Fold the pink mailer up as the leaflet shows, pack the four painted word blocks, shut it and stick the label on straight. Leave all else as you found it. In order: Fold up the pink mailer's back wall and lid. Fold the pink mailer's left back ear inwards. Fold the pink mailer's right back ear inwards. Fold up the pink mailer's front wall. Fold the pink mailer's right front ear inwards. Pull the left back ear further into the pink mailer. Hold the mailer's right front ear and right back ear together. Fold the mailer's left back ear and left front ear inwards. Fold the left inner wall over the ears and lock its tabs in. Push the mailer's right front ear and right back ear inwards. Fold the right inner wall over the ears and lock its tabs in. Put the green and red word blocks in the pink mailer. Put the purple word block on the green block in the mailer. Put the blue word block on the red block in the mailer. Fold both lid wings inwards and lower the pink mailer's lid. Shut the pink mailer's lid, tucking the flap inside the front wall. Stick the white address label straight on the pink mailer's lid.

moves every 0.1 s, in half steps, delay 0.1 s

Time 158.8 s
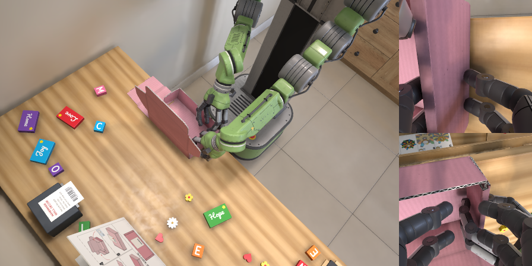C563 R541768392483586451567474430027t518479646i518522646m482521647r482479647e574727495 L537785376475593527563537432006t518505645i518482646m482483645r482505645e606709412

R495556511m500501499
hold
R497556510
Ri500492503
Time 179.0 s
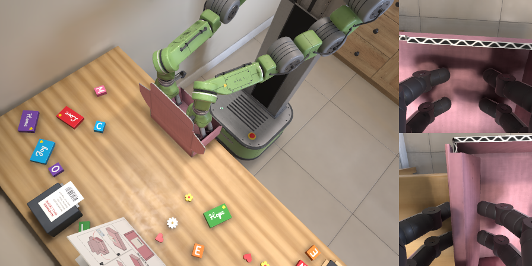C563 R502783420507600493570490429020t518482644i518519645m482519645r482483644e546713484 L531786397500600499572500431034t519526645i518476645m482476645r482524645e598714433

R494502503491500491500t500506498i500486495m500486495r500511496
R494500503493500493500t500506498i500485494m500484494r500512496
R492500503493500493500t500506498i500483494m500483493r500512496
R494500503495500494500t500507497i500482492m500481492r500513495
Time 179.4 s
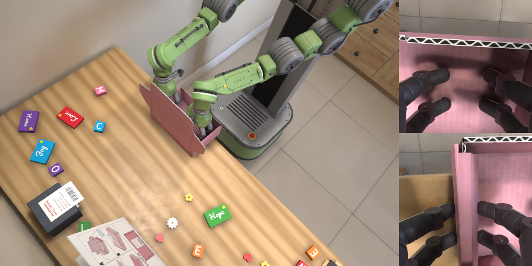C563 R502783421512599488569483429019t518484644i518519645m482519645r482485644e544713486 L531786397500600499572500431034t519526645i518475645m482476645r482524645e598714433

Ri500480492m500480492r500514495
Rt500507497i500480491m500480491r500514494
Rt500508497r500515494
Rt500508497r500516493
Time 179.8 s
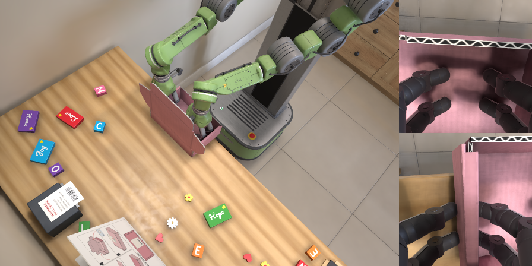C563 R501783421513598487568481430006t518487643i518509642m482509642r482488643e544713486 L531786397500600499572500431034t519526645i518476645m482476645r482524645e598714433

Rt500512496i500485494m500485494r500520492
Rt500512496i500484493m500484493
Rt500513495i500483492m500482492r500521491
Rt500513494i500481490m500480490r500522489
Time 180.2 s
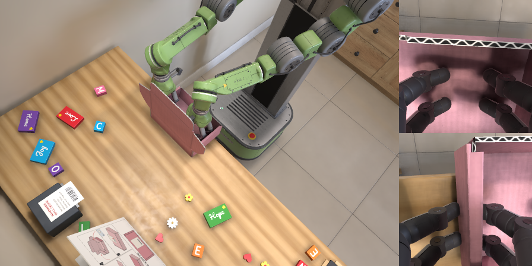C563 R501783421513598486568481430005t518489644i518509643m482510643r482490644e544713486 L531786397500600499572500431034t519526645i518476645m482476645r482524645e598714433

R500498498498500498500i500479489m500479489r500523488
R498498498493500495500t500514493i500478488m500478488r500524487
R496500498491500491500t500515492i500477487m500477487r500525486
R496500500491498491500
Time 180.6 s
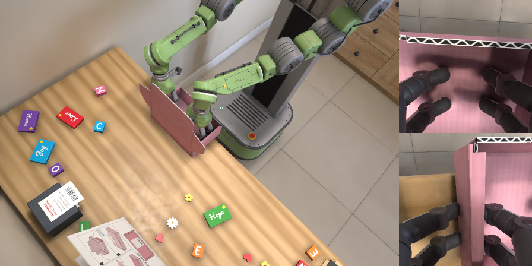C563 R501783421517597482568475431004t518489643i518509643m482510643r482490643e543714487 L531786397500600499572500431034t519526645i518476645m482476645r482524645e598714433

R498498498493498493500
R498498498
hold
hold
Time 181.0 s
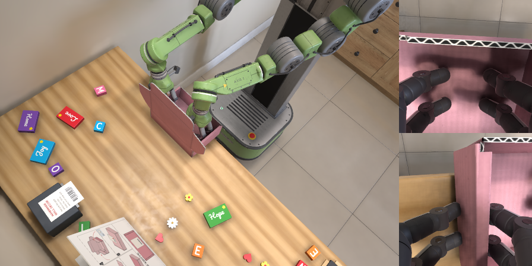C563 R501783421519596480567472431004t518490643i518510643m482510644r482490643e542714488 L531786397500600499572500431034t519526645i518476645m482476645r482524645e598714433

R502504496511500509500t500513494i500478488m500478488r500522488
R503508494520500520500t500510495i500481490m500481490r500519490
R503512494525500525500t500508497i500484492m500483492r500516493
R505516493525500525500t500507497i500486493m500486493r500515493
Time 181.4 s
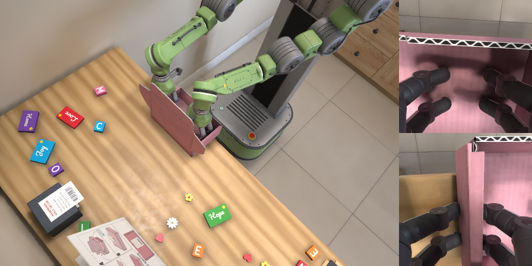C563 R501784421506600493570491429004t518489644i518509643m482509643r482490643e545713485 L531786397499600499572500431034t519526645i518476645m482476645r482524645e598714433

R503520494522500520500t500507497i500488495m500487494r500514494
R502526496518500516500t500507497i500490496m500489495r500513494 L509538505
R502532496515500512500i500492497m500491496
R502534498515500512500t500507497i500491496m500490496
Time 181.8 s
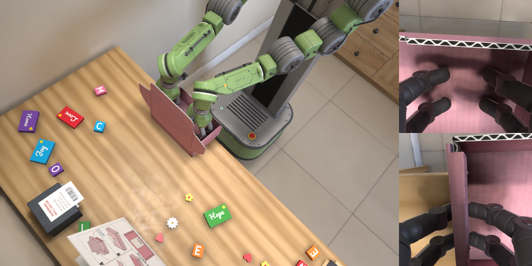C563 R501784421495600504570506429004t519488644i518508642m482508642r482489643e548712480 L531786397499600499572500431034t518526645i518475645m482476645r482524645e598714433

R502534498511500507500i500492497m500491497r500513495
hold
R500532500
Rt500507498m500492498
hold
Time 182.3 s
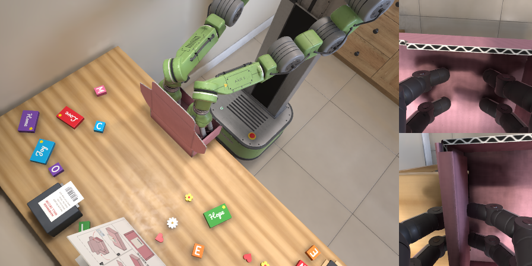C563 R501785421491599507569512429004t519487644i518507641m482508641r482488643e549712478 L531786397499600499572500431034t518526645i518475645m482476645r482524645e598714433

Rm500493498r500513496
hold
hold
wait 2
R500534502
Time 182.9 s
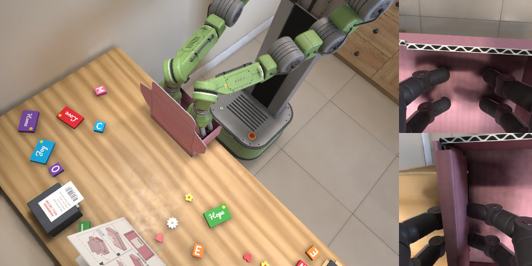C563 R501785420491599507569512429004t519487644i518507641m482508641r482488644e549712478 L531786397499600499572500431034t518526645i518475645m482476645r482524645e598714433

R500540502
hold
L508536503
R502518504499500494500 L508524503498502502500
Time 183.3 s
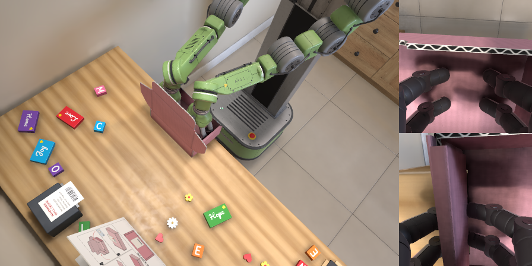C563 R501787420491599507569512429004t519487644i518507641m482508641r482488644e549712478 L531786397499600499572500431034t518525645i518475645m482476645r482524645e598714433

R500508504495500491500 L506510503495504507500
R500500504493500491500 L504498502491504509500
R500492502493500491500 L502486500491504509500r500503500
R495492493 L495486489493502507500i500497501
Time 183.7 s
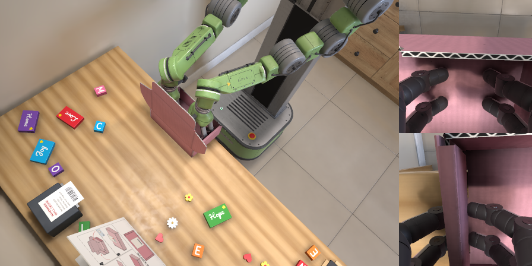C563 R501786420497600503570504428005t519488645i518508642m482509643r482488644e548713480 L531785396494600494571500429039t518528647i518472646m482472647r482528647e604718436

R488494479i500491497m500490496r500512495 L485490478t500502500i500498500m500498500
R482498470500498500500 L483498472i500498500r500501500
R483498472 L483500472
R490498483i500491496r500511495e483484478 L490504483e484484486
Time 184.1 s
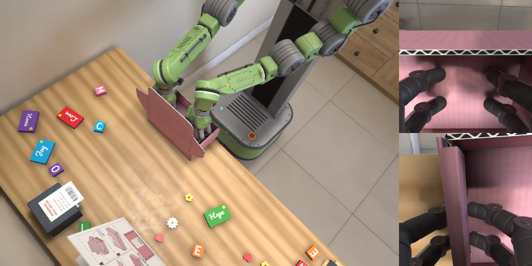C563 R497785414498600503570503429005t519487645i518508643m482509643r482489644e543706474 L527784390493600493571500429043t518530647i518470646m482470647r482530646e600715433

Rt500507497e495498493 L498508496e491498493
L502512504
L504512504
L504518504
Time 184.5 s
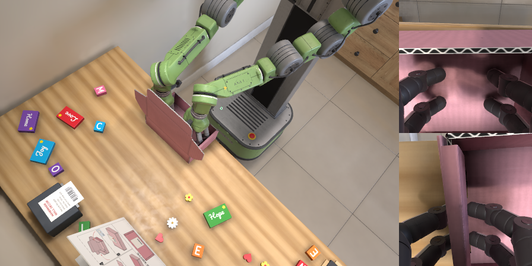C563 R496785414497600502570503429005t519487645i518508643m482509643r482489644e543706473 L527785390492599493570500429043t518530647i518471646m482470647r482530646e599714432

L504522502i500499501
L504522502t501500500
hold
Li500498502
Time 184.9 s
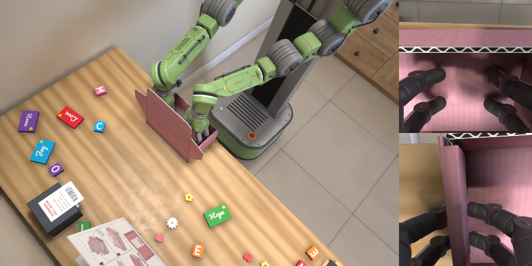C563 R497786414497600502570503429005t519487645i518508643m482509643r482488645e543706473 L527785390493599493570500429043t519530646i518471646m482470647r482530646e598714432

Lt500499501
Rt500505498i500493497m500492497r500509497 L506522503
Rt500502499i500498499m500497499r500503499
Rt500499500i500501500m500501500r500499500 Li500498502
Rt500499500i500501500m500501500
Rt500498500i500502500m500502500r500499500 Li500498502
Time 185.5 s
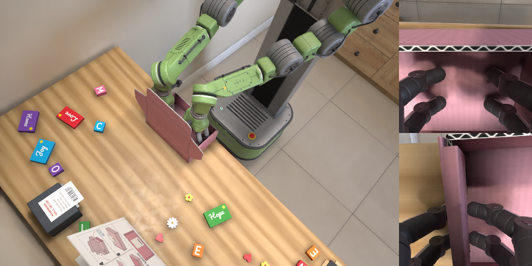C563 R497785414497600502570503429009t519485645i518510643m482511644r482486645e543706473 L527785390493599493570500429043t519530646i518471646m482470647r482530646e598714431

Rt500498500i500502500m500502500r500498500 Li500497502
Rt500494500i500507501m500506501r500493500
Rt500488501i500515502m500514502r500487501 Lt499499501
Rt500489501i500516503m500515502r500487501
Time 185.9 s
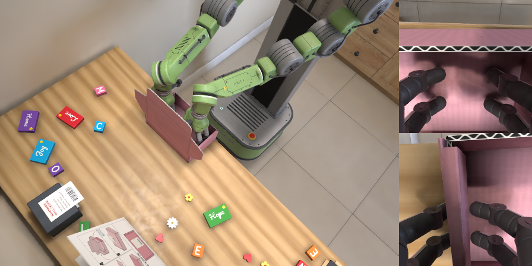C563 R497785414497600502570503429023t519478646i518517644m482517645r482480646e543706473 L527785390493599493570500429043t519530647i518471646m482470647r482530646e598714431

Rt500492501i500512502m500512502r500491501
Li500497502
Ri500503500r500498500
R500496500m500502500
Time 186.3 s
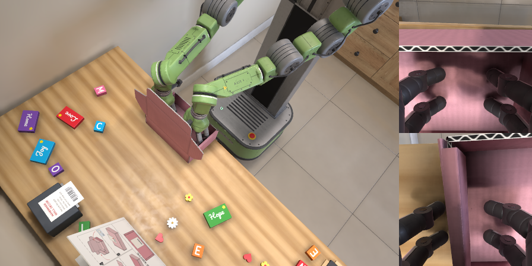C563 R497785414497600502570503429042t519471647i518528646m482529646r482471646e543706473 L527785390493599493571500429043t518530647i518471647m482470647r482530646e598714431

R502464504498500498500r500499500 Lt499500500
R507432507498498496500e508494517 Li500496502
R509416507498496496500
R514422498498496496500
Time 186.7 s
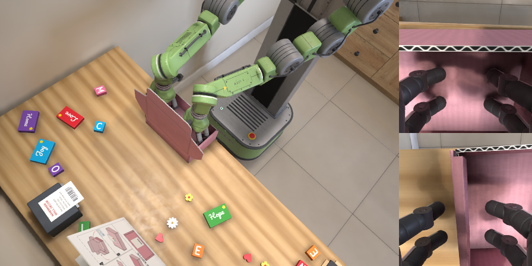C563 R498773415499600500571501430043t519471647i518529646m482530646r482471646e544705476 L527785390493600493571501429043t518530647i518471647m482470647r482530646e598713431

R525458475e506484485 Le504510504
R535496454 Lt501500500i500495502
R526524461
R510530483
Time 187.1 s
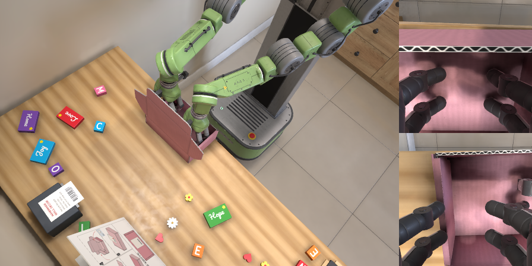C563 R503769408499600500572501430044t519470646i518529646m482530646r482467646e546702472 L527785390492599493570501429043t518530646i518471647m482470647r482530646e598713431

R504532500
R502526502i500499500m500499500r500501500 L504518504498498500500t500503500i500491502m500497500r500503500
R502508502t500504500i500494499m500493499r500506500 L507492505493498505500t500509500i500485501m500492499r500508500e529530521
R504490502t500508499i500489498m500488498r500511499e499504506 L513458505485496512500t500511500i500483501m500493499e548544535
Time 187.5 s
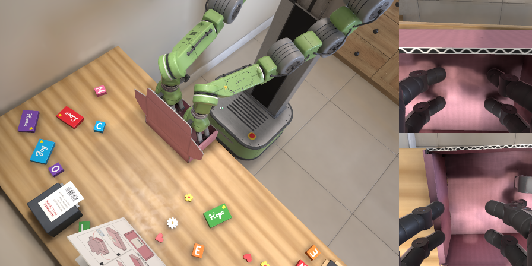C563 R503769408498600501572502430041t519471646i518528646m482528646r482468646e546701471 L527785390491599492571501429049t518532647i518467647m482467647r482533646e600715433

R504486502i500490498r500511499e499508506 L520430498480496518500t500510500i500487500m500495500e559540538
Rt500496501i500506501m500506501r500498501e498508504 L530418495480498520500t500503500i500500499e558526530
R507492507 L536420494480500518500t500498500i500505499
Ri500509502 L533428490482500516500i500506499
